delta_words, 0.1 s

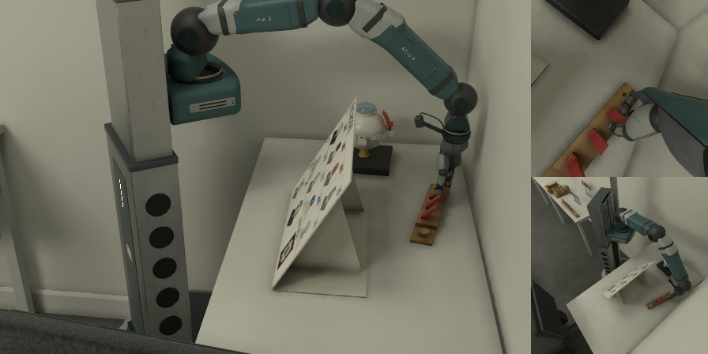R 410 844 1483, -23 80 -56, 30 60 74, 0, tips 22 47 122, 23 70 99, 5 40 64. Base. Camera 887, -1 47 88, 100 2 0

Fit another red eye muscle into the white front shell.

R up 1 open 1t501504498i500500500m500500500 B500500500
